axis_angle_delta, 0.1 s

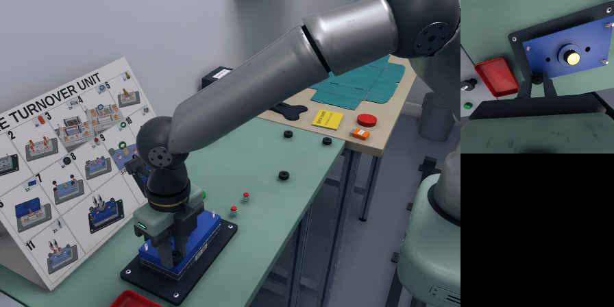R 481 401 927, 0 0 -100, -17 -98 0, 22. Base. Camera 157 808 1467, 39 -74 -54, -88 -48 1

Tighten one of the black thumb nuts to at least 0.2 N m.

position: 0.0 0.0 -0.1; rotation: 0.00 0.00 -1.00 25.9; gripper: 0.0
base: 0.0 0.0 0.0
